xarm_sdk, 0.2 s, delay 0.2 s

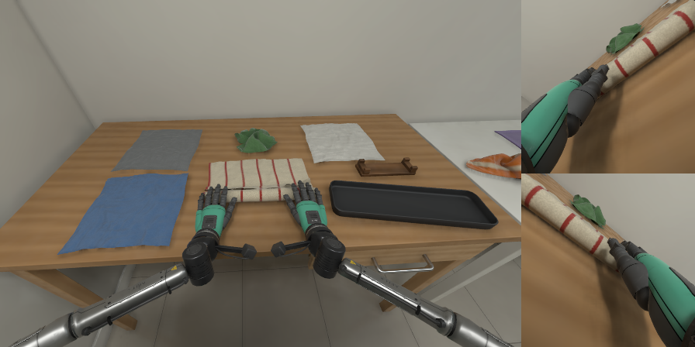R 489 -118 843, 48 1 -88, 88 4 48, 29, tips 55 104 74, 27 143 97, 4 153 102, -18 145 98, -40 123 85. L 474 117 842, 47 2 -88, -88 -4 -47, 30, tips 56 -104 74, 27 -144 96, 4 -153 102, -18 -145 97, -40 -123 85. Base. Head 0 40. Camera 107 0 1386, 73 0 -68, 0 -100 0
right.set_servo_cartesian([488.9, -118.4, 842.8, 151.4, 0.5, 92.5])
right.set_gripper_position(257)
right.move_thumb(55.3, 104.1, 74.1)
right.move_index(26.9, 143.2, 96.7)
right.move_middle(4.2, 153.1, 101.5)
right.move_ring(-17.9, 144.6, 97.5)
right.move_little(-40.1, 122.9, 84.7)
left.set_servo_cartesian([474.4, 116.7, 842.2, -152.1, 0.0, -87.6])
left.set_gripper_position(263)
left.move_thumb(55.7, -103.7, 74.2)
left.move_index(27.0, -143.8, 96.5)
left.move_middle(4.2, -153.1, 102.1)
left.move_ring(-17.7, -144.8, 97.3)
left.move_little(-39.9, -122.6, 84.7)
base.move(0.0, 0.0, 0.0)
head.move(0.0, 40.1)

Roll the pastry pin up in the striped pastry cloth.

right.set_servo_cartesian([489.0, -118.4, 840.5, 151.4, 0.5, 92.5])
right.set_gripper_position(261)
right.move_thumb(55.7, 103.8, 74.4)
right.move_index(26.9, 142.7, 97.3)
right.move_ring(-17.9, 144.7, 97.4)
right.move_little(-39.8, 122.8, 85.3)
left.set_servo_cartesian([473.6, 116.2, 840.0, -152.2, 0.0, -87.6])
left.set_gripper_position(260)
left.move_thumb(55.6, -103.9, 74.7)
left.move_middle(4.4, -152.6, 102.5)
left.move_ring(-17.6, -144.9, 97.3)
base.move(-0.1, 0.1, 0.0)
